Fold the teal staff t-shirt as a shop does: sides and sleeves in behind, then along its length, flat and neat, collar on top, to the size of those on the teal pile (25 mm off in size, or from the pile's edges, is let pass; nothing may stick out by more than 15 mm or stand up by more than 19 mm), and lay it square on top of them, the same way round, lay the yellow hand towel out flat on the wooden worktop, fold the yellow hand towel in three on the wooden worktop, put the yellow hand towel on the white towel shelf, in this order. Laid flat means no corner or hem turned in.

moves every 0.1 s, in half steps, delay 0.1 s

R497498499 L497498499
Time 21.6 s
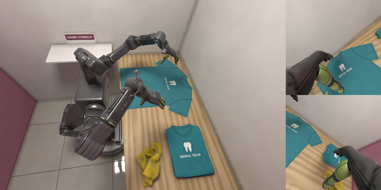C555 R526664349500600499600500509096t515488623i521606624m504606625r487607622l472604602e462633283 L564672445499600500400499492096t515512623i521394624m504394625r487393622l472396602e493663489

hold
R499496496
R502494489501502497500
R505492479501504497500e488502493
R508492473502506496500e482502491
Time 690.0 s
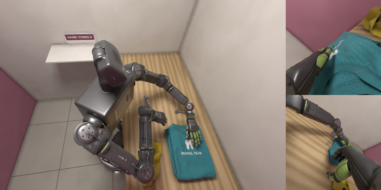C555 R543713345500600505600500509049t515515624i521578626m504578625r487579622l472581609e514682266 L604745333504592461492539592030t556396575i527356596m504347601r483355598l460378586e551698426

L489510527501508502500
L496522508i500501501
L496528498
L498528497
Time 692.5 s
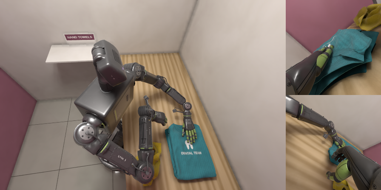C555 R543713345500600505600500509049t515515624i521578626m504578625r487579622l472581609e514682266 L603755336502592460495540592028t556396575i527358599m504348603r482357599l460378586e548702425

L494456499503502501500
L488458493502506499500i500498497m500498498r501498498l500500501
L468470481500508500500i500497496m499497497e507486510
L447482468500508500500i500497496m499497497l500499500
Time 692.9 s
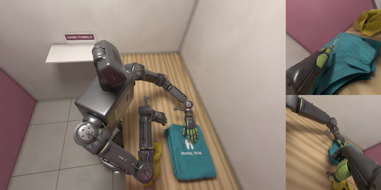C555 R543713345500600505600500509049t515515624i521578626m504578625r487579622l472581609e514682266 L601747335501592461497539592027t556396575i527359600m505349605r482357599l460379586e550699428

L431488460500510500500i500498498r500499499l500499499
L425492457500512500500m500499499
L435494462500510500500l500499499
L451498471500510500500
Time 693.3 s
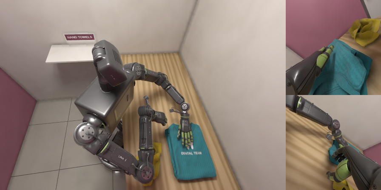C555 R543713345500600505600500509049t515515624i521578626m504578625r487579622l472581609e514682266 L587746327498592462504539592030t556396575i527356597m504347602r482355598l460378586e549700428

L473510485
L489522495
L497528499
L499526498
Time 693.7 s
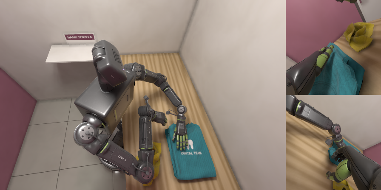C555 R543713345500600505600500509049t515515624i521578626m504578625r487579622l472581609e514682266 L582749324496592462507539592030t556396575i527356597m504347602r482355598l460377585e548702426

L499524498
L497522499
L497518499
L499516498
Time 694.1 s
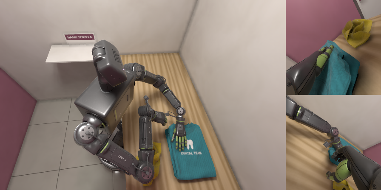C555 R543713345500600505600500509049t515515624i521578626m504578625r487579622l472581609e514682266 L582755324496592462507539592030t556396575i527356597m504347602r482355598l460377585e546704425

L499514498t499500499
L497512499
L497514499
L497514499t501500500r500501500
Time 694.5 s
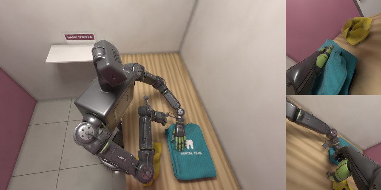C555 R543713345500600505600500509049t515515624i521578626m504578625r487579622l472581609e514682266 L582757324497592460507540591031t554396574i527355595m505345600r483354597l460377585e545706423

Lt500499500i500502502
Lt500500501m500503503
Lt501501501i500503503m500503504
Lt501501501r499502502
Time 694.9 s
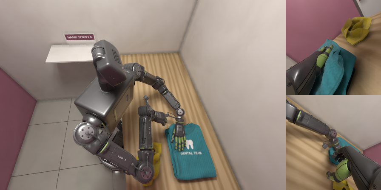C555 R543713345500600505600500509049t515515624i521578626m504578625r487579622l472581609e514682266 L582757324496591459507541591030t555395574i527355595m505345600r483354596l460377585e545706423

Li499503504m500503504l500501501
Lt501501501m499504504r499502503
Li499503504m499504505
hold
Li500503504m500504505
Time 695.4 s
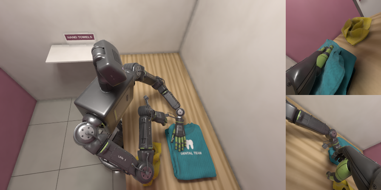C555 R543713345500600505600500509049t515515624i521578626m504578625r487579622l472581609e514682266 L582757324497591459507541591030t555396574i527356596m504346601r482355597l460377585e545706423

Li500504504r500502502
Lm500505505
L497500502t501501500
L497488502
L497472502507500500500
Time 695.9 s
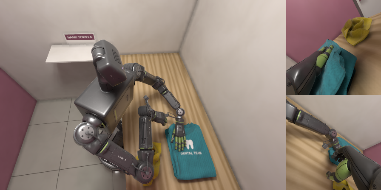C555 R543713345500600505600500509049t515515624i521578626m504578625r487579622l472581609e514682266 L582756324496591460507541591029t555396575i527357598m504347603r482356598l460377585e546705424

L498456501507500500500t501500500r500500501e525470515
L504440499511498498500t500499500i500499499m499500500r500499499
L512430499513496498500i500497498m500497497
L517432500514496500500i500497497m500497496r500498497
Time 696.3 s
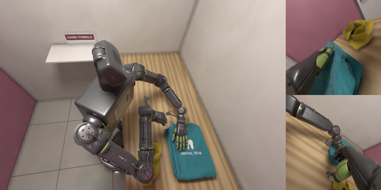C555 R543713345500600505600500509049t515515624i521578626m504578625r487579622l472581609e514683266 L583746324497594465507535594027t557397574i527359599m504350605r482356599l460378586e551698427

L521440503516496501500m500497497r500497497
L526446506516496501500t501500500r500497497
L531448510516496501500r500498497
L539450515516494501500r500498497
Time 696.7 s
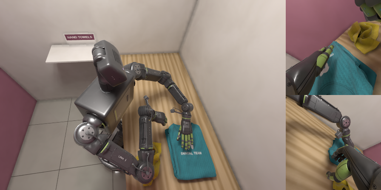C555 R543713345500600505600500509049t515515624i521578626m504578625r487579622l472581609e514683266 L589734326497597476504524597030t557396574i527357597m504346602r482355598l460378586e558690426

L544452518516494501500t498499500r500498497
L547454523515496504500r500498497
L552458527515496504500t499500500
L559462530516496501500t501500500
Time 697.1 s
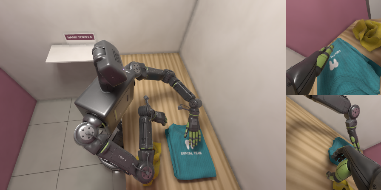C555 R543713345500600505600500509049t515515624i521578626m504578625r487579622l472581609e514683266 L599724331496599488500512599030t556396574i527356597m504346602r483357600l460378586e563683423

L561468533516496501500t501500500r500498497
L557474534514496500500t500500501
L552480530513496501500t499500500
L540486523510498500500
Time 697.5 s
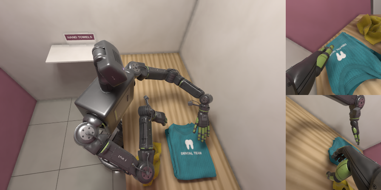C555 R543713345500600505600500509049t515515624i521578626m504578625r487579622l472581609e514683266 L613719339495600498496501600030t556396575i527356597m504346602r483358601l460378586e567677418

L527492515507498500500
L513494508
hold
hold
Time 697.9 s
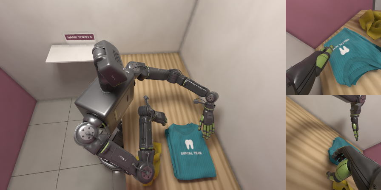C555 R543713345500600505600500509049t515515624i521578626m504578625r487579622l472581609e514683266 L618717342494600503495497600030t555396574i527356597m504346602r483358601l460378586e568675416

hold
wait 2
L498498497
hold
L496498498
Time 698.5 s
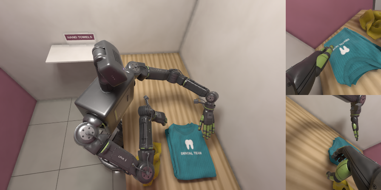C555 R543713345500600505600500509049t515515624i521578626m504578625r487579622l472581609e514683266 L618717342494600502495497600030t555396574i527356597m504346602r483358601l460378586e568675415

hold
hold
hold
L495494511
L493490522
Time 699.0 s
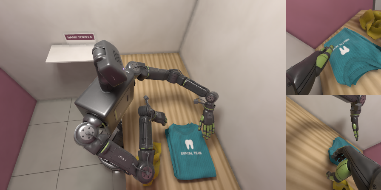C555 R543713345500600505600500509049t515515624i521578626m504578625r487579622l472581609e514683266 L618717342494600503495497600030t555396574i527356597m504346602r483358601l460378586e568675416

L491486533497498499500e492492534
L489484544494496499500
L488482557494496499500
L486480565496496501500
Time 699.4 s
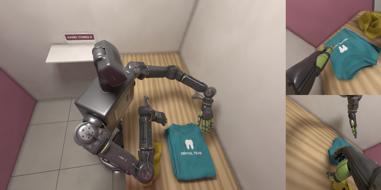C555 R543713345500600505600500509049t515515624i521578626m504578625r487579622l472581609e514682266 L617714352495600499493500600030t555396574i527356597m504346602r483358601l460378586e565674427

L486478568496496501500
L486478565496496501500
L486480558497496499500
L488482550497496499500
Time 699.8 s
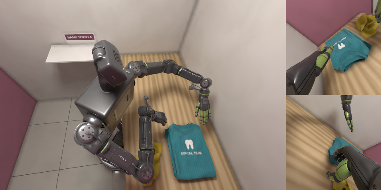C555 R543713345500600505600500509049t515515624i521578626m504578625r487579622l472581609e514682266 L614710366495600496490504599030t555396574i527356597m504346602r483358601l460378586e559672439

L490486536497498499500
L494490523497498499500
L496494512
hold
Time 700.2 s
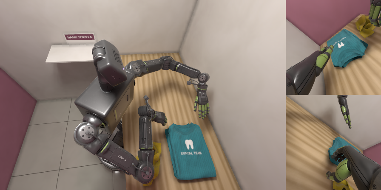C555 R543713345500600505600500509049t515515624i521578626m504578625r487579622l472581609e514682265 L613708372496600494488506599030t555396574i527356597m504346602r483358601l460378586e556671444

hold
hold
Lt503502501i500502502m500501500
Lt519519511i498510510m500507506r500499499
Lt521547530i496522520m500517514r501507506l502503503
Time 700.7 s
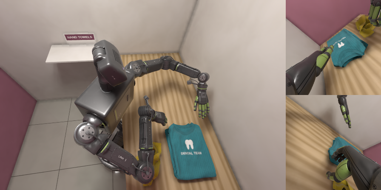C555 R543713345500600505600500509049t515515624i521578626m504578625r487579622l472581609e514682266 L613708372495600494488506599031t560400577i526359600m504348603r483358601l460378586e556671444

Lt501576544i495531523m500529519r503522516l505506508
Lt457591541i496524516m500538517r504530518l509513513
Lt441574523i498519509m500530510r503524512l509514513
Lt457542507i499509504m500518504r502512505l506509508
